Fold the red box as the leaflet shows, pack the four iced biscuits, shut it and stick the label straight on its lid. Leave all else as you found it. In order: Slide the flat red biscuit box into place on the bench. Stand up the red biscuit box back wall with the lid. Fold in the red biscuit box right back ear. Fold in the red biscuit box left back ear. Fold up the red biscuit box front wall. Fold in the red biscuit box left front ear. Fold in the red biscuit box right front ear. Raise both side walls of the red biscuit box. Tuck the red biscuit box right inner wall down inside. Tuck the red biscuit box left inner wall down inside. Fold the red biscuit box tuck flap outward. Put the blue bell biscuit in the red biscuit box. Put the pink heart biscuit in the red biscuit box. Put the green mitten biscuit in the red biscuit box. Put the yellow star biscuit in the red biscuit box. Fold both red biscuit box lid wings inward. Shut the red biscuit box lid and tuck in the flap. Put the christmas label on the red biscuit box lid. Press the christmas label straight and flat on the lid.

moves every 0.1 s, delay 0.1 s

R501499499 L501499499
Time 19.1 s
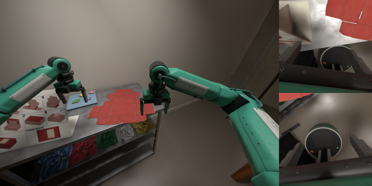C531 R517584339500600500599500511110e604559330 L406583362501600500599500510110e360566290

R501497499 L501497499
R501493499e499494500 L501492499e501493501
R500486499e499487500 L501485499e502486502
R500480498e499482500 L500479498e502481502
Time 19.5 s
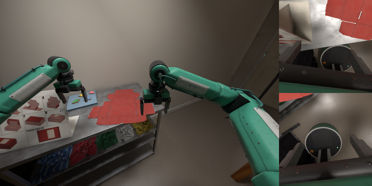C531 R517584339500600499599500511110e604559330 L406582362501600500599499510110e360566290

R501476498e499479500 L501476498e502479502
R501473499e499478501 L501473499e502477503
R501476499e499479501 L501475499e502479503
R500478499e499480500 L500478499e502480501
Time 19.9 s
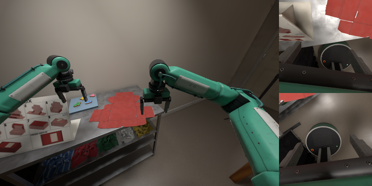C531 R517582339500600499599500511110e604560330 L406581362501600500599499510110e360567290

R500479499e500480500 L500480499e501480501
R501482499e500484500 L501482499e501483501
R501484499e500486500 L501483499e502485502
R501482499e500483500 L501481499e502483502
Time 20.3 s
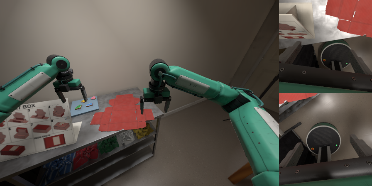C531 R517582339500600500599500511110e604558330 L406581362501600500599499510110e360565290

R501480499e499482500 L501480498e502481501
R501478498e499480500 L501478498e502479502
R500478498e499480500 L500478499e502479501
R500478499e499479500 L501477499e502478501
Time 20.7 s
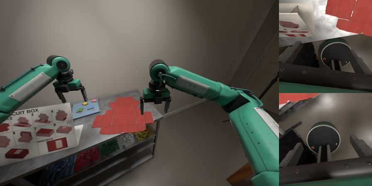C531 R517583339500600500599500512110e604560330 L406581362501600500599499510110e360567290

R501480499e500481500 L501480499e501480501
R501486499e501485500 L501486499e501484501
R501493499e500492500 L501492499e501490501
Le501497501
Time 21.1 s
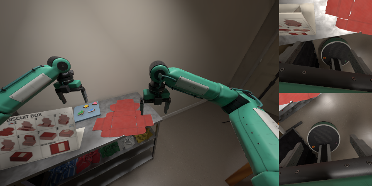C531 R517584339500600500599500511110e604559330 L406582362501600500599499510110e360566290

R501499499
hold
hold
hold
L501499500
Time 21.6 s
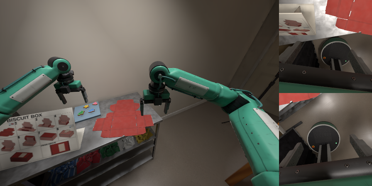C531 R517584339500600499599500511110e604560330 L406583362501600500599499510110e360567289

L504501505502502500500
L510506514504504499500e511511512
L515511524506506499500e518523517
L520518533508508498500e524529521
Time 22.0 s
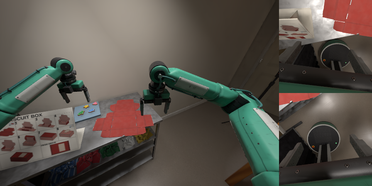C531 R517584339500600500599500511110e604559330 L408585367502600504600498506110e361568292

L524523539510509498500e528535520
L526530541511509498500e535543521
L526537541511509497500e540549518
L526546540510509497500e544552514
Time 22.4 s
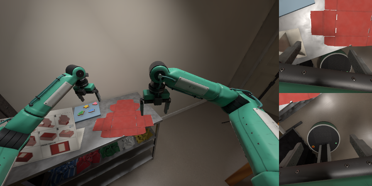C531 R517584339500600500599500511110e604560330 L419597384507598517600494492110e373583300

L523553535508507498500e547554508
L520560527507506499500e549555502
L517564518505505500500e547552496
L514565510502504500500e545546492
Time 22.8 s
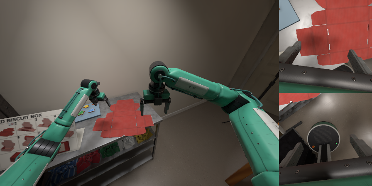C531 R517584339500600499599500511110e604560330 L428621398513596526598492481110e393607303

L512563503501503501500e542540489
L510556498500502502500e535532488
L507544495499502502500e527523490
L504530495e519514494
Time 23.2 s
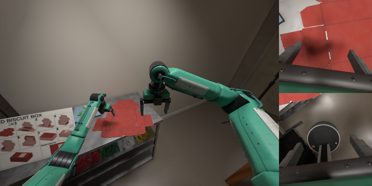C531 R517584339500600500599500511110e604559330 L433647400513596526597493476110e410625299

L502514497e510506497
L501503498500500500500
hold
hold
L500499499
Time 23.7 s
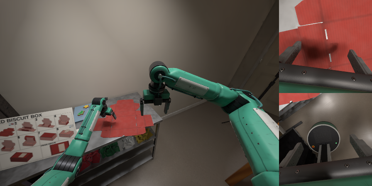C531 R517584339500600500599500511110e604560330 L434653399513596525597493476110e415629297

hold
L500498498
hold
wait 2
B501498502
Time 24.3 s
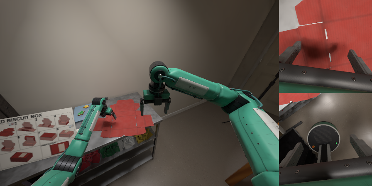C531 R517584339500600499599500511110e604560330 L434653399513596525597493476110e415629296

B504490508
L500499499 B508478518
B513467527
B517457535
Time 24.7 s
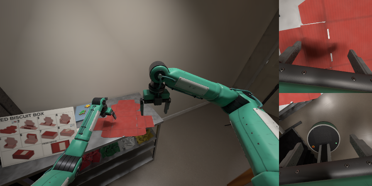C531 R517584339500600500599500511110e605560329 L434653399514596525597493476110e416629298

B521450541
B523445546
B524443548
B524442549
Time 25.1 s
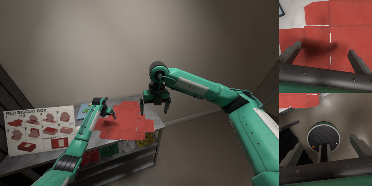C531 R517584339500600499599500511110e602560326 L433653399513596525597493476110e413629297

B523446545
R499499498 B520451541
B517459535
B513468527
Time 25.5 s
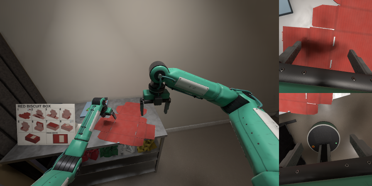C531 R517585339499600499599501511110e602560327 L433653398513596525597493476110e413629296

B508479517
hold
hold
hold
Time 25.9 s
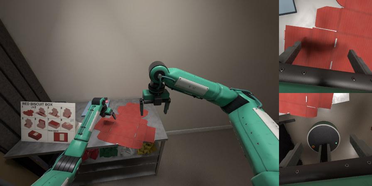C531 R516584339499600499599501512110e602559329 L433653398513596525597493476110e413629295

hold
hold
hold
hold
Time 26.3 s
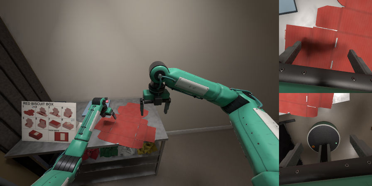C531 R517584339500600499599500511110e604560330 L433653399513596525597493476110e415629296

hold
hold
hold
hold
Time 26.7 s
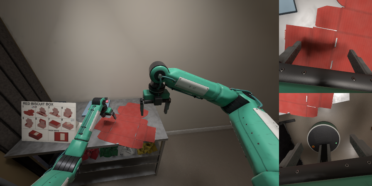C531 R517584339500600500599500511110e604560330 L434653399513596525597493476110e415629296

R499500498
R496502496498501502500
R492504492495502504500
R488507489492503505500e499508501
R484508485489504507500e498510501
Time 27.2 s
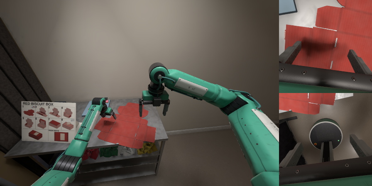C531 R515586337496600494599505509110e603561330 L433653399513596525597493476110e415629296

R480509481486506509500e497515501
R476509477483507510500e497518501
R473508474480509511500e498519500
R470505472476511512500e498522499
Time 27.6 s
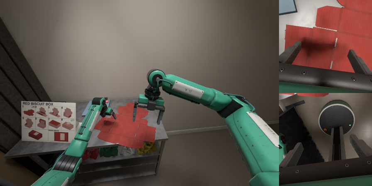C531 R507589330484596476599517499110e602566330 L433653399513596525597493476110e415629296

R467500470472513512500e496526499
R465495470468516511500e496530498
R464489473463518510500e495531497
R463483479459519509500e495533495
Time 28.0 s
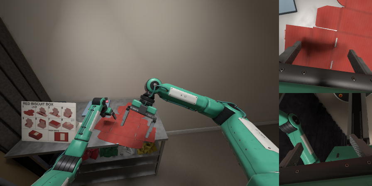C531 R491590316458569442590526465110e600577330 L433653399513596525597493476110e415629296

R463478486455520507500e496536493
R464474496450522505500e495538491
R466473510446522502500e495539489
R468475525443522500500e494539487
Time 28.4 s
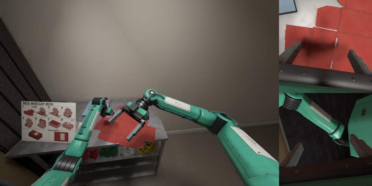C531 R475580312432516428572493431110e598591327 L434653399513596525597493476110e415629296

R471482539440521498500e493541484
R475493551438520497500e492541482
R478507561437519496500e492539481
R482520566437517495500
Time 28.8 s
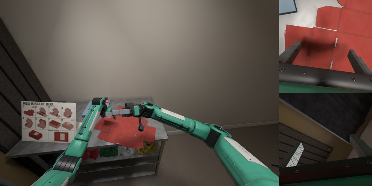C531 R462574332413467463549429449110e596608321 L433653399513596525597493476110e415629296

R487533567438516495500
R490544565440516495500
R494551560444516495500
R498553553448516496500
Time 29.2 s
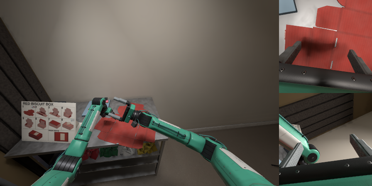C531 R457591360408466519538409518110e591622313 L433653399513596525597493476110e415629296

R503552547452517496500
R507550541455518497500e481520488
R511546536458518498500
R515542532461519498500
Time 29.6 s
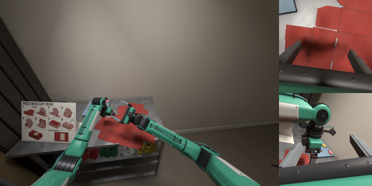C531 R458613380416497555545438565110e585631307 L434653399513596525597493476110e415629296

R518537526464520498500e479511494
R522534521467521499500e479508496
R525530518469522499500e479507497
R527527512471522499500e480506497
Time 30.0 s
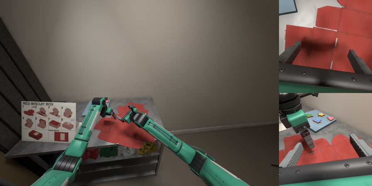C531 R467630392436533569565476572110e577636304 L434653399513596525597493476110e415629297

R529525508473523500500e481505498
R530522504475523500500
R530520499476523500500
R529518495477523499500
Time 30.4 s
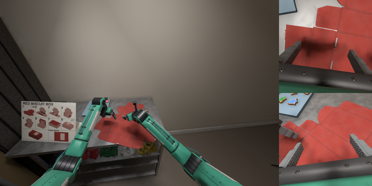C531 R480641395460562568586502550110e569639302 L434653399513596525597493476110e415629296

R528515493479521499500
R526512491481520499500
R525511488483520499500e484502498
R522509486484518499500e484502497
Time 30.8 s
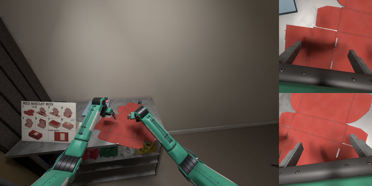C531 R490647392478579556597511522110e563640302 L434653399513596525597493476110e415629296

R520508486486516498500
R517506486487515498500
R515504487489513498500
R512503488491511499500
